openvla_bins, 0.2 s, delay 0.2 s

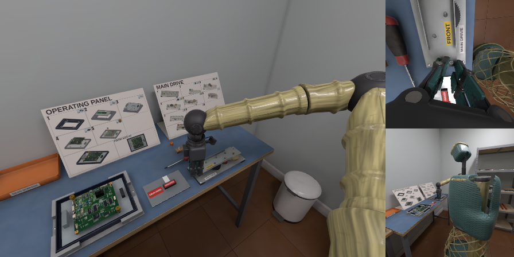R 13 168 711, 0 82 57, 19 56 -80, 17. Base. Head -20 35. Camera 605, 0 -81 -58

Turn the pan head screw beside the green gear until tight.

128 128 128 128 128 128 34 128 128 128 128 128
